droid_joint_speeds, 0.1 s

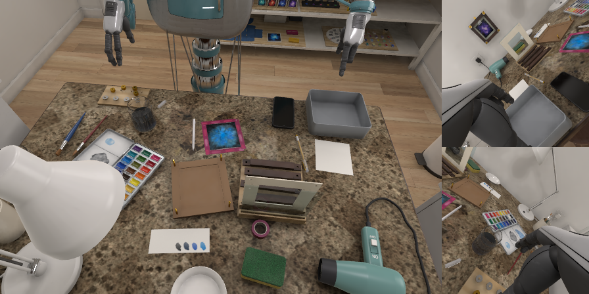R joints 15 10 -20 144 0 -115 22, 375 -169 201, -2 0 -100, 100 0 -2, 96, tips 15 -12 123, 21 106 124, 4 106 125. L joints -30 33 55 126 63 -80 -13, 279 498 177, 0 0 -100, -100 0 0, 71, tips 15 12 123, 15 -103 125, 6 -44 76. Torso joints 333. Base. Camera 1044 256 672, -59 -11 -80, -18 98 0

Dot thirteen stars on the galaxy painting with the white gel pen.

[0.00, 0.00, 0.00, 0.00, 0.00, 0.00, 0.00, 0.00, 0.000, 0.000, 0.000, 0.000, 0.000, 0.000, 0.000, 0.000, 0.000, 0.11, 0.08, -0.41, 0.11, -0.08, 0.08, 0.01, 0.42, 0.000, -0.041, 0.010, 0.000, 0.057, 0.002, 0.000, 0.000, 0.000, 0.000, 0.000, 0.000, 0.00]
